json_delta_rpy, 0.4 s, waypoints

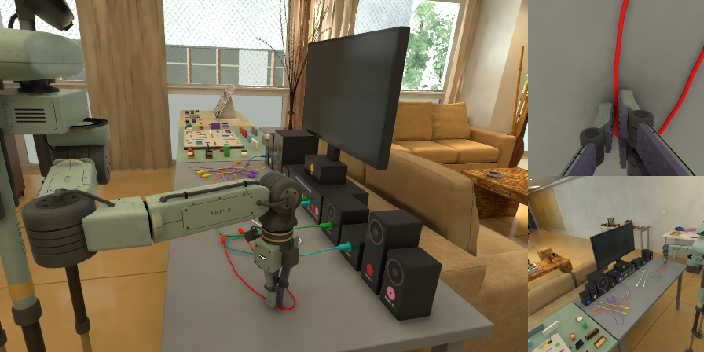R 648 -299 17, 0 0 -100, 82 57 0, 4. Base. Camera 477 -856 487, 23 92 -32, 97 -23 4

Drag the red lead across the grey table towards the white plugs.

{"arm": {"position": {"x": 0.1, "y": 73.0, "z": 136.9}, "rotation": {"roll": -8.6, "pitch": -6.2, "yaw": 18.0}, "grip": 0.00}, "base": {"forward": 0.1, "left": 0.0, "turn_left": 0.0}}
